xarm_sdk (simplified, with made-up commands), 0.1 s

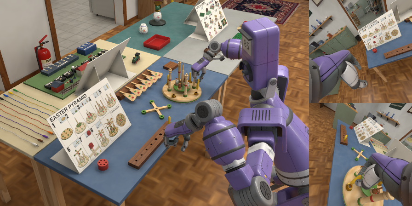R 445 -466 127, 3 4 -100, 74 67 5, 4, tips 15 31 124, 16 56 125, 7 45 63, -10 44 55. L 383 358 342, 0 0 -100, -100 -4 0, 24, tips 15 -19 124, 15 -75 126, 6 -43 74, -10 -40 66. Base. Camera 195 1227 1167, 24 -78 -58, -96 -29 0
right.set_servo_cartesian([445.1, -465.7, 127.1, 177.1, -0.5, 132.2])
right.set_gripper_position(35)
right.move_thumb(15.3, 31.3, 124.0)
right.move_index(16.1, 55.6, 125.2)
right.move_middle(6.9, 45.0, 62.9)
right.move_ring(-9.8, 43.6, 55.4)
left.set_servo_cartesian([383.0, 358.4, 341.7, -180.0, 0.1, -87.8])
left.set_gripper_position(216)
left.move_thumb(14.8, -19.4, 124.5)
left.move_index(14.9, -74.7, 125.7)
left.move_middle(5.9, -42.9, 73.5)
left.move_ring(-10.1, -40.3, 66.0)
base.move(0.0, 0.0, 0.0)

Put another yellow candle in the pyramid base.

right.set_servo_cartesian([448.5, -470.8, 107.4, 177.1, -0.1, 132.8])
right.set_gripper_position(5)
right.move_thumb(16.1, 39.4, 121.8)
right.move_index(17.2, 47.6, 122.5)
right.move_middle(6.9, 45.1, 62.8)
right.move_ring(-9.8, 43.7, 55.4)
left.set_servo_cartesian([382.9, 358.5, 341.8, -180.0, 0.1, -87.8])
left.set_gripper_position(214)
left.move_index(14.5, -74.8, 124.9)
left.move_middle(5.8, -43.1, 73.8)
left.move_ring(-10.1, -40.3, 66.1)
base.move(0.0, -0.2, 0.0)
